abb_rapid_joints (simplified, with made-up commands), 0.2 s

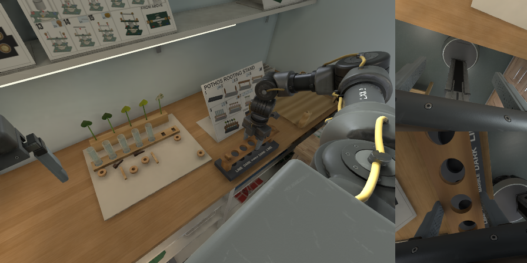R joints 81 78 -109 95 -63 -4 21, 373 -585 983, 0 0 -100, -100 8 0, 59. L joints 145 11 -113 121 -51 40 -157, 379 76 1349, 0 0 -100, 0 -100 0, 110. Torso joints 920. Base. Head -40 46. Camera 111 -52 1617, 53 -45 -72, -64 -77 0
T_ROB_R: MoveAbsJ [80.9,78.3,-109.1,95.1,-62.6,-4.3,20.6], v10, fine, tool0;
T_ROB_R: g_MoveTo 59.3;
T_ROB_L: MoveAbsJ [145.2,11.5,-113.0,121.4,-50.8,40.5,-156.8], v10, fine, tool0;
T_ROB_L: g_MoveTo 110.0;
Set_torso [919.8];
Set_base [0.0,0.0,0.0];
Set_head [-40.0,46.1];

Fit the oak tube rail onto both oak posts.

T_ROB_R: MoveAbsJ [80.7,78.2,-109.2,95.0,-62.1,-4.3,20.5], v10, fine, tool0;
T_ROB_R: g_MoveTo 74.3;
T_ROB_L: MoveAbsJ [145.2,11.4,-113.0,121.3,-50.8,40.6,-156.8], v10, fine, tool0;
